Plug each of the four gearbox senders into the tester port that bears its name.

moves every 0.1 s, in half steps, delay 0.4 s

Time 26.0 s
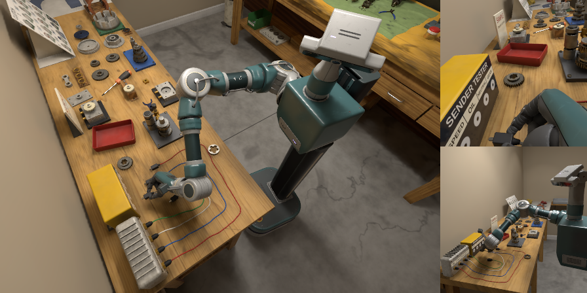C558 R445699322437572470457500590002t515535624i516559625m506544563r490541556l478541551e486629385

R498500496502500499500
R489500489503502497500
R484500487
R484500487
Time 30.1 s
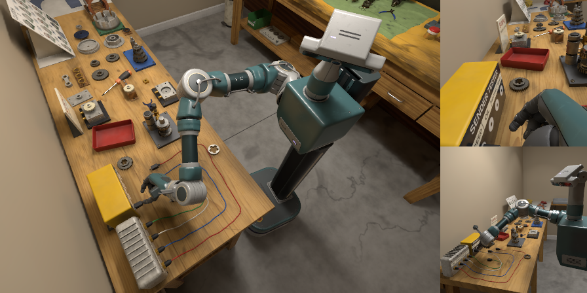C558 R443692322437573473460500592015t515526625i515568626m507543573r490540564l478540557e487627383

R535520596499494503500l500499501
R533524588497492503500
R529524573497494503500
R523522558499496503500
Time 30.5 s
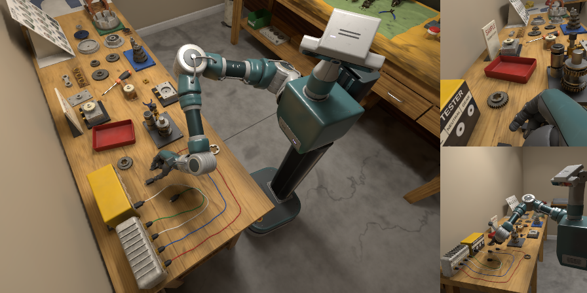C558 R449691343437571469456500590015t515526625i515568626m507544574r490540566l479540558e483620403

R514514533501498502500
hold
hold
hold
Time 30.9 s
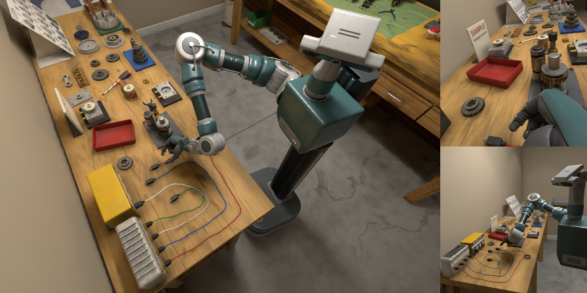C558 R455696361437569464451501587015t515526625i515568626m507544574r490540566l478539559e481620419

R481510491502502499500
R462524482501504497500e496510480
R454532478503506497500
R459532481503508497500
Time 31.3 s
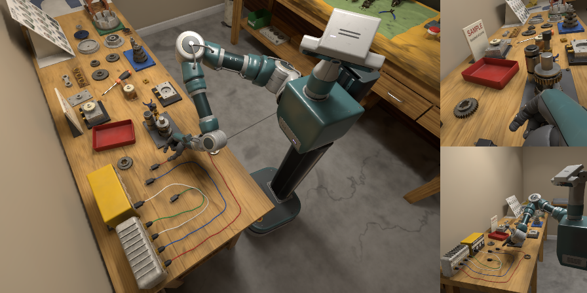C558 R456697364437569464451500587015t515526625i515568626m507544574r490540566l478539559e481621422

R471532484502506495500
R482528488500506496500
R490524491
R495518493
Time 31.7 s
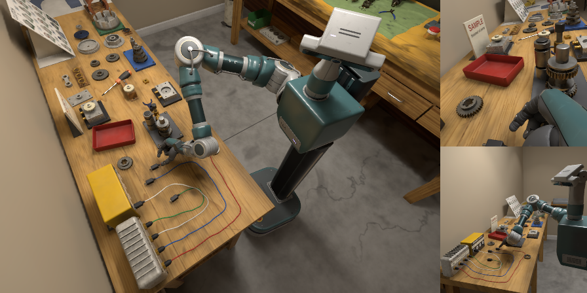C558 R448702360437570468454500589015t515526625i515568626m507544574r490540566l478539559e480623418

R498510496
R502502499
hold
Rt500504500i500495500
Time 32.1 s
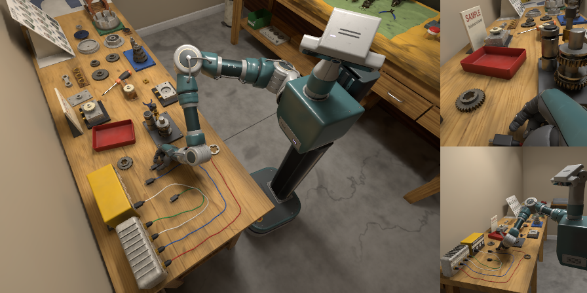C558 R444708358438572470457501590015t515526625i515568626m507544574r490540566l478539559e479628414

Rt500506500i501492500
Rt500506500i501492500
Rt500506500i501492500
Rt500505500i501492500
Rt500507498i501491497
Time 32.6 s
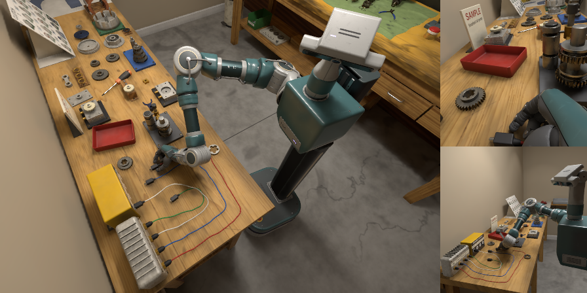C558 R444709358438572470457501590014t515527625i515567626m507544574r490540566l478539559e479629414

Rt502520493i504479491m500500497r500501498l501500498
Rt504532485i506470483r500500497
Rt504534483i505468482m500500497r500500497l501501497
Rt505535484i504467482m500500497r500500497
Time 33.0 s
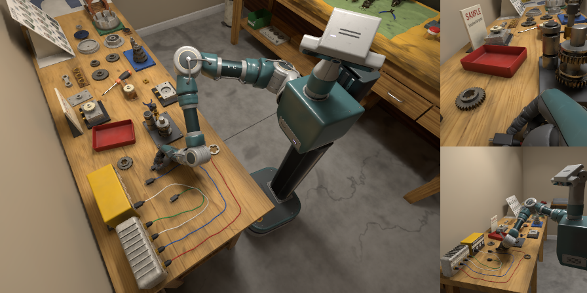C558 R444709358438572470457500590005t515532625i516560627m507544574r490540566l478539559e479629414

Rt506534484m500500497r500500497l501500498
Rm500500497r500500497l500500498
hold
R502496499m500500497r500501497l500500498
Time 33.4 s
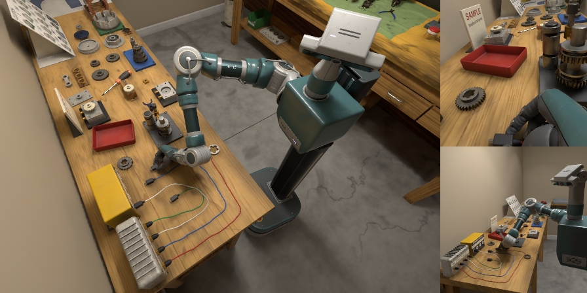C558 R444709358438572470457501590002t514534624i517558626m507544571r490540563l479539557e479629414

R502480495
R500462485t507534484m500500497r500501498l500501498
R496452465
R491452443m500501498r499501498
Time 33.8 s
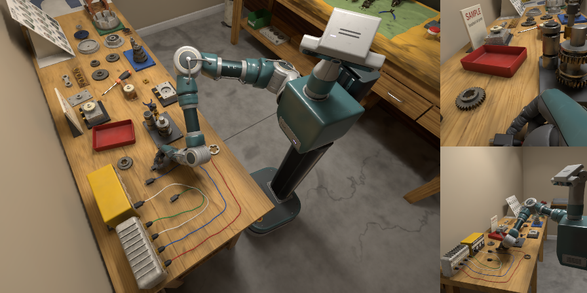C558 R444709358438572470457501590002t514534624i516558626m507544568r490540560l479540554e479629414

R485466424503502501500
R483484414m500501499r500501499l500501499
R486496417500502500500
R489498429e507526445
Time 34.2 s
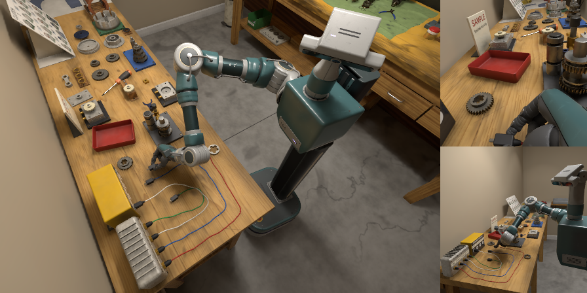C558 R443702353438572470457501590002t514534624i516558626m507544564r490541557l478541552e480626413

R492498445e503534462
R495500463e502532473
R496500480e503512486
Re502502490
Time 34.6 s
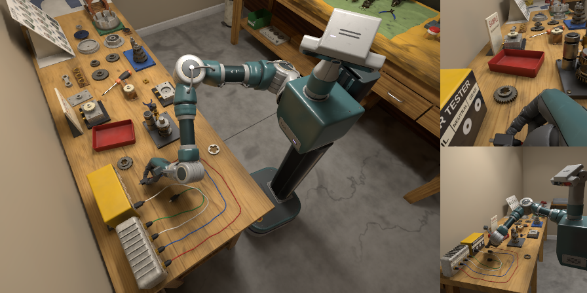C558 R439699336437572471458500591003t514534624i516558626m507545563r490542556l478542551e482626399

Rt508534484r499501500
R504498500
R502498499
R495498493
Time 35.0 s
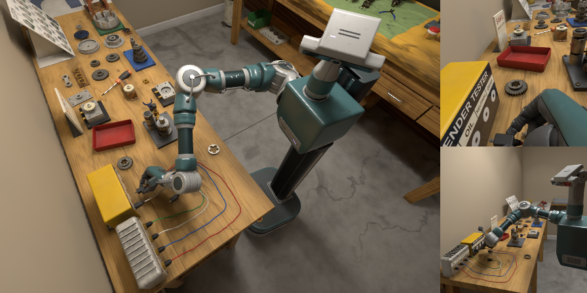C558 R437699329437572471459500591003t514534624i516558626m507545563r490542556l478542551e482631393

R486500488
R486500487500498500500
R489500489
R492498491
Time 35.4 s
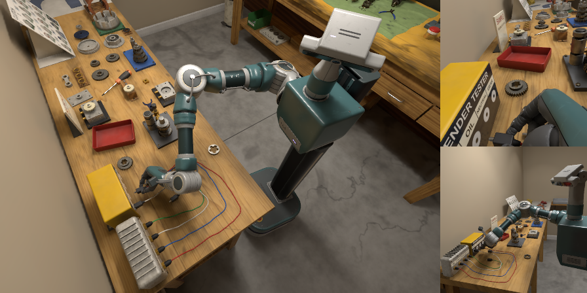C558 R437699329437572471458500591003t515533624i516558626m507545563r490543556l478542551e482631393

R494498492
R496498491501502502500
R493500490501504502500
R491500489498504501500
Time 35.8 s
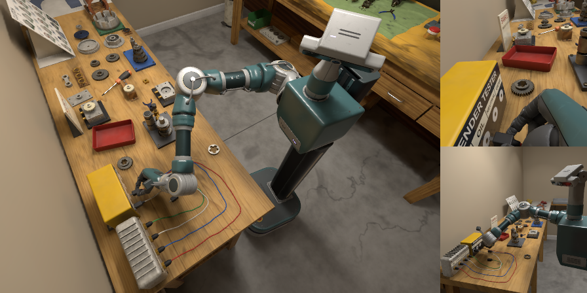C558 R434699327438572471458500591003t516533624i516558626m507545563r490543556l478542551e483632391

R489500489498504501500
R489500489500504500500
R488500488501504502500
hold
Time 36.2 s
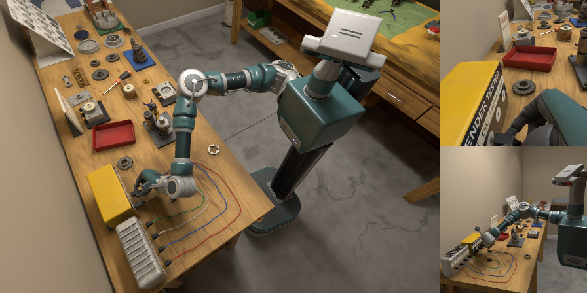C558 R433699325437572472459500591003t515534624i516558626m507545563r490543556l478542551e484633389

hold
R491502493498500501500t506533485i507466482
hold
R491502493498498501500
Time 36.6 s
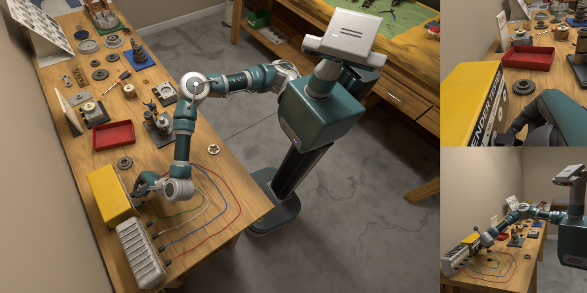C558 R433698325436572474462500593002t513534624i516558626m507545563r490543556l478542551e484634387

R491502495499490503500
R494502496498486505500
R496500495497488503500
R495500493
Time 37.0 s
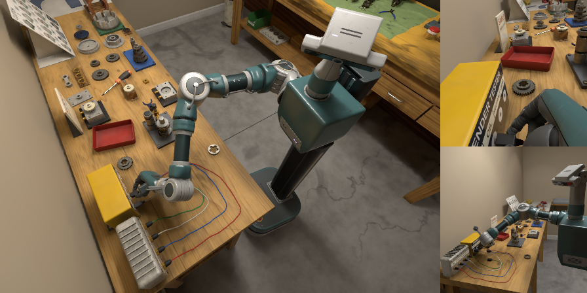C558 R432699325436572474463500593002t511535624i516558626m507545563r490543556l478542551e484634387

hold
hold
R499500494
R504500498
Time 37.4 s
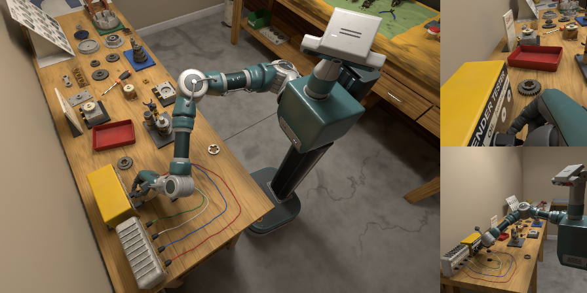C558 R431699325437571469456500590002t511535624i516558626m507545563r490543556l478542551e483633389

R507498501
R508498503
R510498502
hold
hold
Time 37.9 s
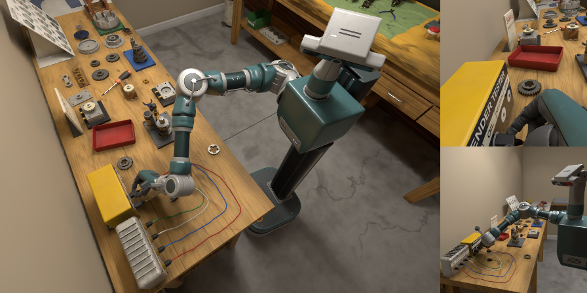C558 R431699325437571469456500590002t512534624i516558626m507545563r490543556l478542551e483633390

Rt505526490i505474488
Rt501509497i501491497
R507496501500502500500t499500500i500501500
Rt499499500i500501500
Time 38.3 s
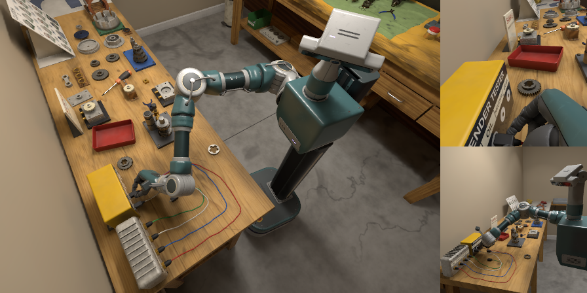C558 R432699325437571468456500590003t513534624i516558626m507545563r490543556l478542551e483632391

Rt500499500i500502500
Rt500499499i500502499
Rt501496499i500506499m500500502r500499501l500499501
Rt501494500i499506500m500501504r500500503
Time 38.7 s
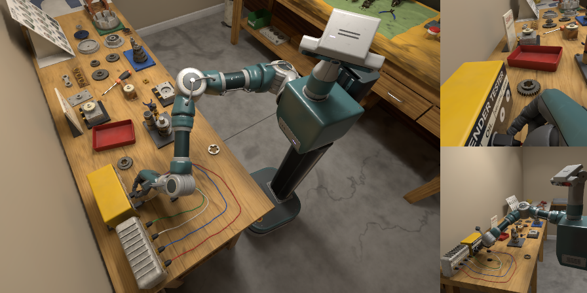C558 R432699325437571469456500590006t513532625i516560626m507545563r490543556l478542551e483632391

R502500499t501496500m500500505r500498506l501498505
Rt501500500m499498507r500499503l501499503
R504496500t501500500i500501499r501497504l501498503
R511478506i500501500m500499504r500498504l501499503
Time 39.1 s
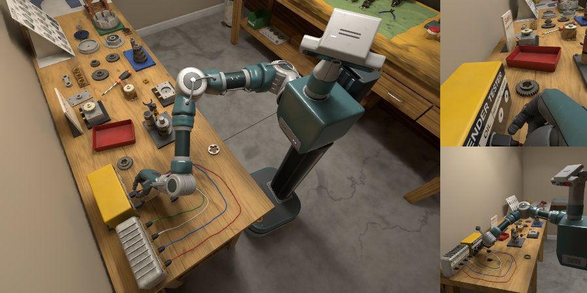C558 R432698326437571469456501590011t514529624i516564625m507545564r490542557l478541552e483632391

R524458516i500501500m500500502r500499503
R545456539501498502500m500500502r500500502
R566470563499498503500r500501501l500500501
R573496573497498503500r500501501l500500501
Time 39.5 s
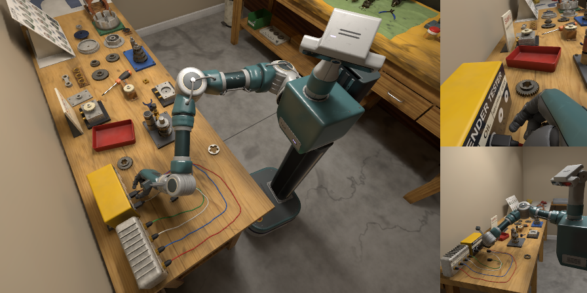C558 R433698326437571469456500590014t515526624i515567625m506543572r490540562l479539556e483632391

R572520572500498504500l500500501
R559534557500500504500r500500501l500501501
R546534541499500503500
R527522523
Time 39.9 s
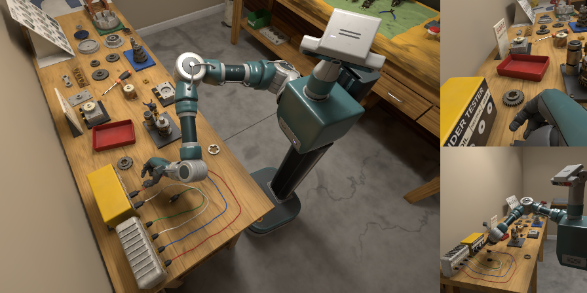C558 R443690335436570467455501589015t515526624i515568626m506543574r490540565l479538558e482625399

hold
hold
hold
R477510488502502499500
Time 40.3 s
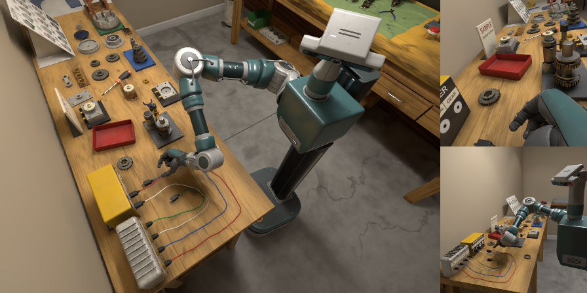C558 R454697347435568466454500589015t515526624i515568626m506543574r490540566l479539559e480626407

R455522480501504497500
R444530476503506497500
R449532478503506497500
R464532481501506497500
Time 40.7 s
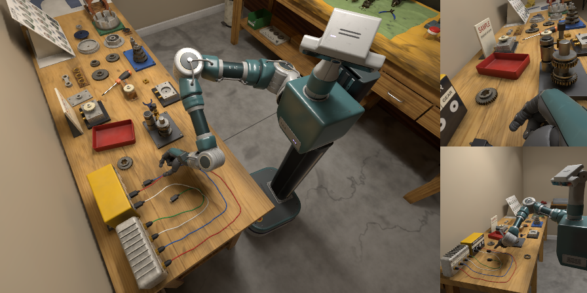C558 R454697347435568466454500589015t515526624i515568626m506543574r490540566l479539559e480627408

R477530486501506497500
R487526490
R493520494
R498510496
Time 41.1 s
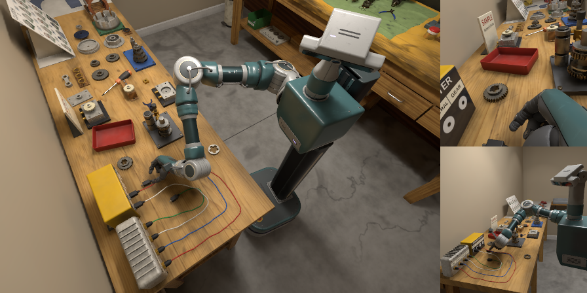C558 R442704342435570471458500591015t515526624i515568626m506543574r490540566l479539559e480631403

hold
hold
Rt500502501i500497500
Rt500504500i500494500
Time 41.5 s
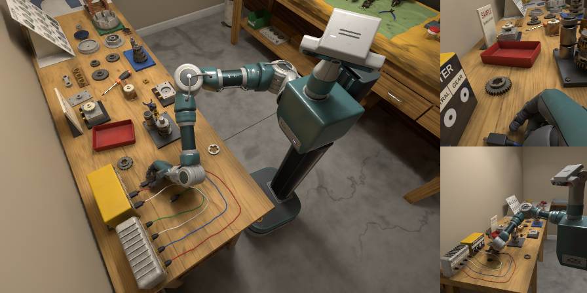C558 R439709341435571472460500592015t515526624i515568626m506543574r490540566l479539559e480636400

Rt500505500
Rt500505500i500494500
Rt500504500i501494500
Rt500504500i501494500
Rt500505500i501494500
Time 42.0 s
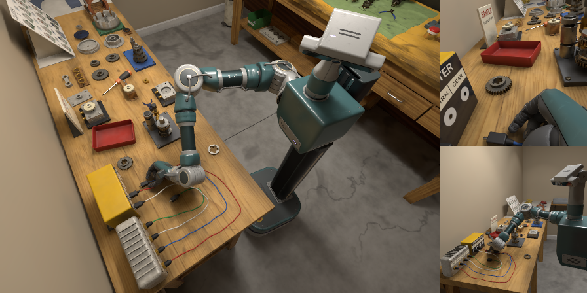C558 R439709340435571472460500592010t515529624i515564626m506543574r490540566l479539559e480636400

Rt500505500i500499500
Rt500505498i501493498
Rt500508497i501489496m500500498r500500498l500500499
Ri501491497m500500497r500500497l500500497
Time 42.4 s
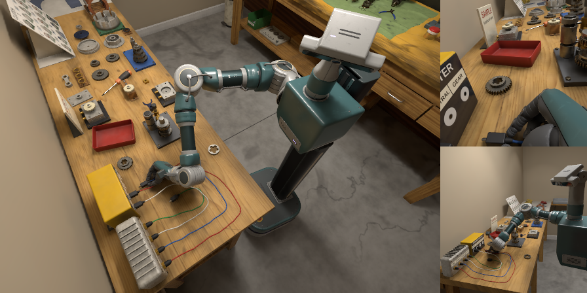C558 R439709341435571472460500592002t515534625i516558626m506543574r490540566l479539559e480636400

Rm500500497r500500497
Rm500500497r500500497
Rr500501498l501501499
hold
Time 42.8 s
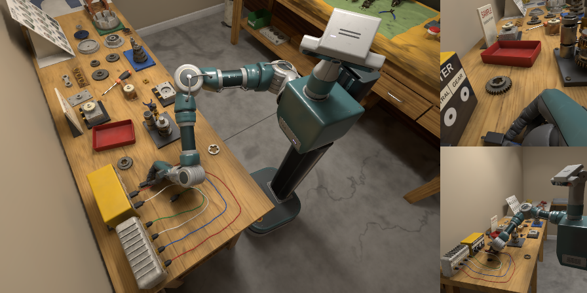C558 R439709341435571472460500592000t515537624i516553625m506543573r490540565l478539559e480636400

hold
Rt500502499i500499499m500500501r500500501
Rt500494500i499508500m500500502r500500502l500499502
Rt500489501i499514501m500500502r500499503l500498503
Rt500489501i499513501m500500502r500499503
Rm500500502r500500502l500500502
Rm500500502
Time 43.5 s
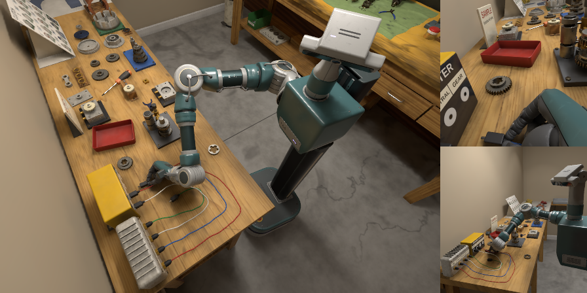C558 R439709341435571472460500592000t515537624i516554625m506543570r490541562l479540556e480636400

Rt500498500m500500502
hold
hold
R502498499
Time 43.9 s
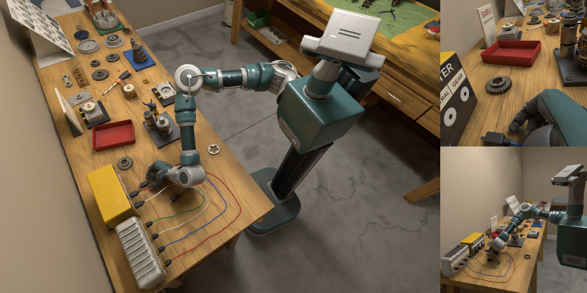C558 R439709341435571472460500592014t515526624i515568626m506543573r490540566l479539559e480636400

R502490499501504497500
R498484496502506495500
R491486489502508495500t500501500
R485496485503506497500
R488506488501504497500
R496512495
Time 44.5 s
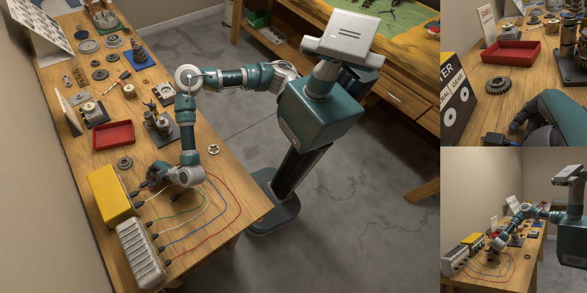C558 R439709341435571473461500592016t515525624i515568626m506543574r490540566l479539560e480636400

R502510499
hold
R504502498
hold
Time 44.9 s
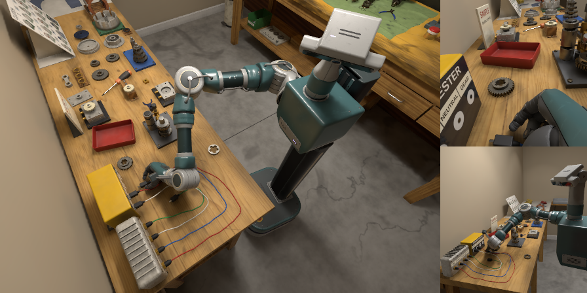C558 R436708338437574477465500594015t514526624i515568626m506543574r490540566l479539560e481636397

hold
Rt500499500
Rt500503500i500496500
Rt500505500i500494500
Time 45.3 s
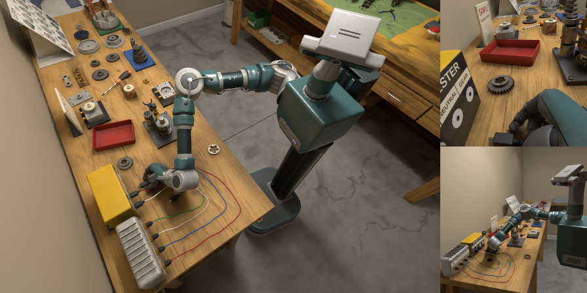C558 R436709338437574477465500594015t515526624i515568626m506543574r490540566l479539560e481637397

Ri500494500
Rt499504500i500493500
Rt500504500i501493500
Rt500504500i501493500
Rt501508498i502490497m500500499
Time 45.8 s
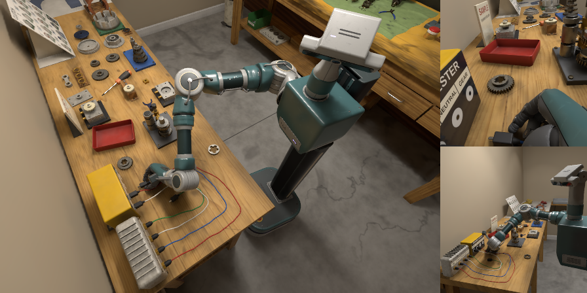C558 R436710338437574476465500594009t516530624i515564626m506543574r490540566l479539560e481637397

Rt502522492i504477490m500500497r500500498l500500498
Rt503534485i506466482r500500497l501500497
Rt504536484i507465481m500500497
Rm500500497r500500497l501501497
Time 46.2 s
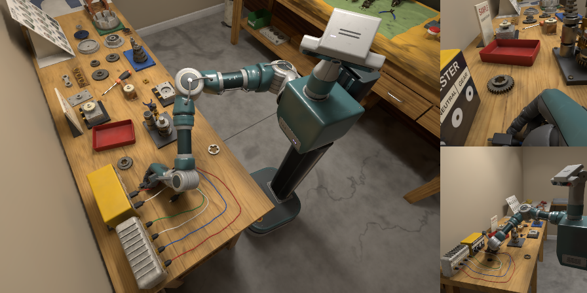C558 R436709339437574477465500594005t515532625i516559627m506543574r490540566l479539560e481637397

Rm500500497r500500497
Rm500500497r500500497l500500498
Rm500500497r500500497l500500498
hold
